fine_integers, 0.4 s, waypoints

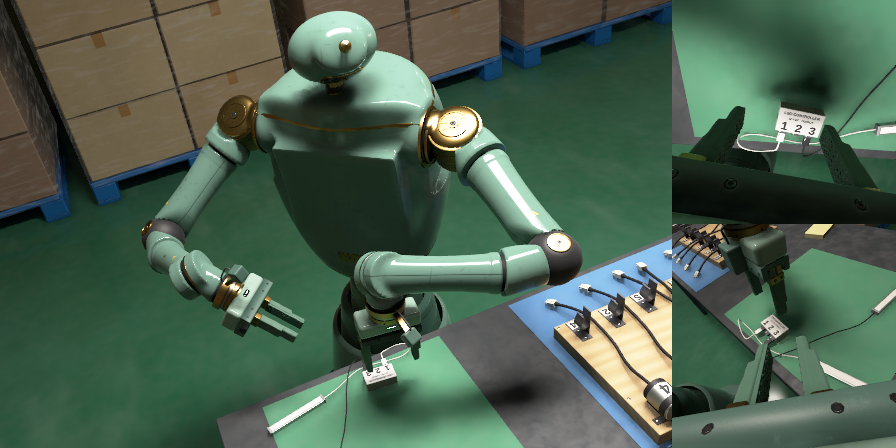R 468 29 146, -8 85 -51, 99 11 3, 26. L 425 198 71, -2 -3 -100, 60 -80 1, 78. Camera 1209 584 1011, -71 -41 -58, -40 91 -15
46821,2921,14578,-14832,-16859,-8737,2599,42491,19828,7099,29553,9947,-497,7807

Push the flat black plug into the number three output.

46728,3022,14646,-14877,-16879,-8732,2599,41687,21656,9499,29541,10086,-516,7807
